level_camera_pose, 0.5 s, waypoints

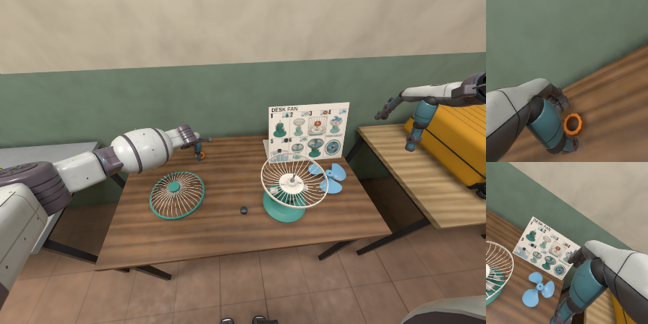R 463 346 416, 0 100 0, -7 0 100, 119, tips 21 -14 152, 30 130 154, 6 130 155. L -247 714 659, 0 100 0, 23 0 -97, 66, tips 21 -15 153, 33 -102 154, 9 -102 155. Camera 760, 0 77 64, 100 0 0
R616586354500600500493500600119t500500500i500500500m500500500 L438678415500600500523500403066t500500500i500500500m500500500

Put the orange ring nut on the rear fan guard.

L439686415500600500523500403067t500499500i500501500m500501500
